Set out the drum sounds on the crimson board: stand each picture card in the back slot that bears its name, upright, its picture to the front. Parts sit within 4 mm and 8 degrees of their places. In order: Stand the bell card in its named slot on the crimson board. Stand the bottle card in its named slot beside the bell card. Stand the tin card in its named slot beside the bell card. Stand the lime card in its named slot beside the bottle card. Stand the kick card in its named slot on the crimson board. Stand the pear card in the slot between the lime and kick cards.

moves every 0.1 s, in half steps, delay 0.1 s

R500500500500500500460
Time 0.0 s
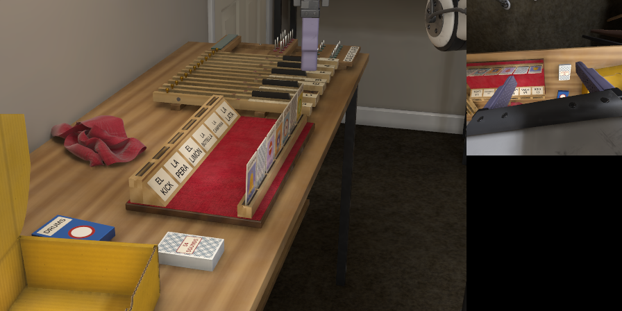C523 R526569500501600500490500401110e601529453

R495510504500496500460
R486526514500490500460
R476544521500472500500
R468556528500450500460
R464562530501434502460e455500499
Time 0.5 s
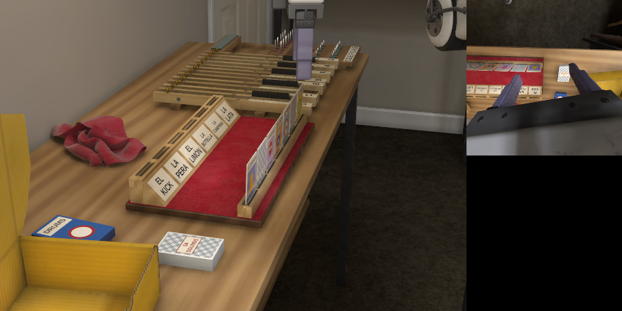C523 R522576503501600500508500400073e597527454

R463564532501428502460e447512493
R463564532501426502462e439530490
R465564532501426502500e442516497
R465564532501426502500e443510501
R464564530501426502500e441522500
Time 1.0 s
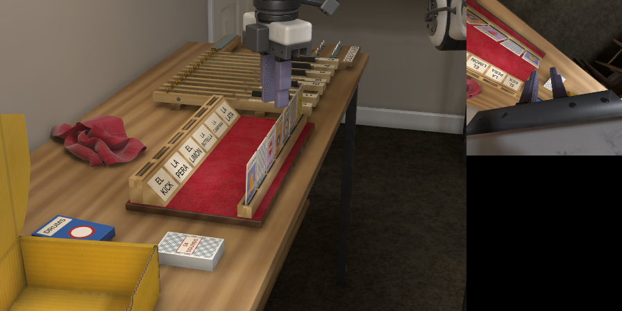C523 R513592511500600500565500424022e582531453

R466566529500426500500e439526500
R468568528500426500500e441516506
R474564522500438500500
R483558517501460502500
R490542508501480502500
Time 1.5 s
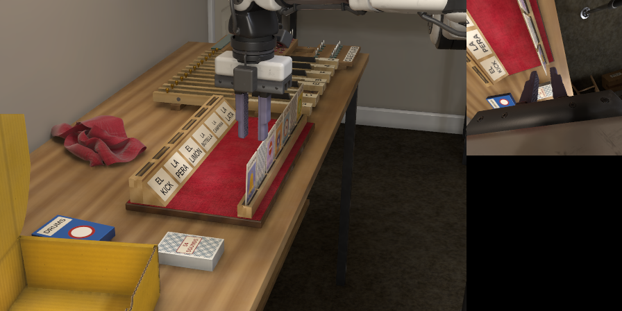C523 R506608517501600500595499469022e569535454

R497520503
hold
hold
hold
R502514499
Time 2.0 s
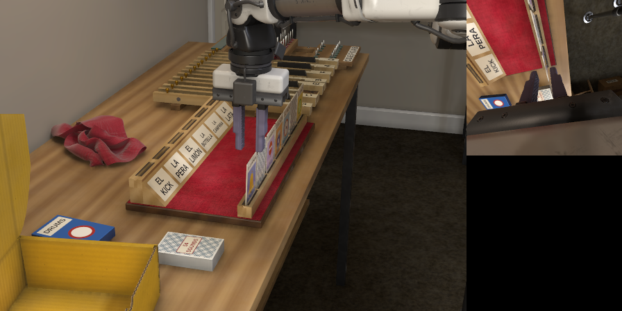C523 R506611518500600500596500472022e568536454

R504528501
R503544501
R500548500
R500542500
R500530500
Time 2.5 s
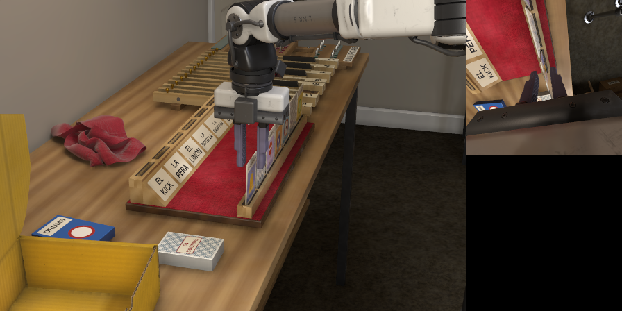C523 R506620518500600500596500472022e566540453

R500516500
hold
hold
R500498500500500500478
hold
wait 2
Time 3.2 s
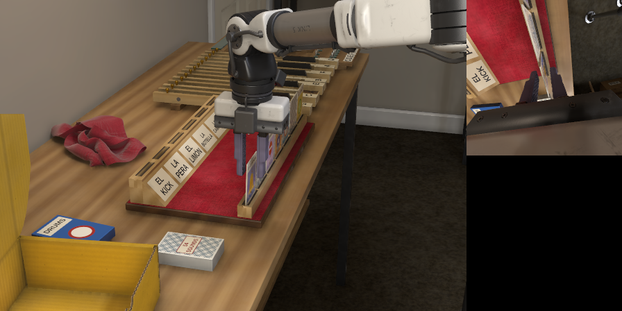C523 R506622518500600500596500472014e566541453

hold
hold
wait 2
R502478499
R500454500
R491432503
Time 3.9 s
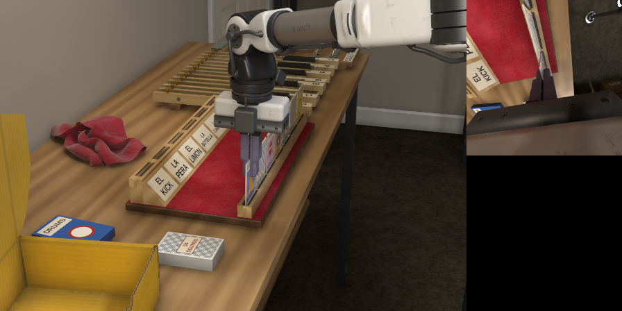C523 R506620518500600500596500472001e567539453

R478430510
R459446523
R448470540
R453486570
R466494597
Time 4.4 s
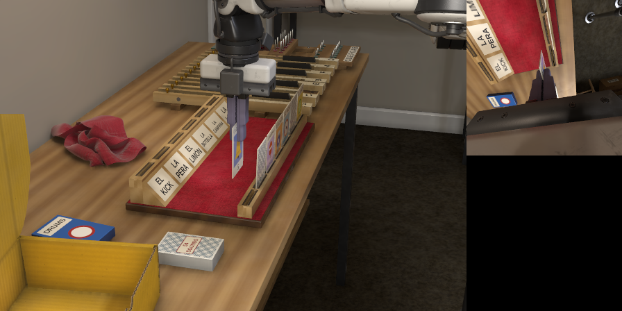C523 R498607523500600500596500472001e556534459

R481498613
R488500617
R490500616
R491500618
R491502618
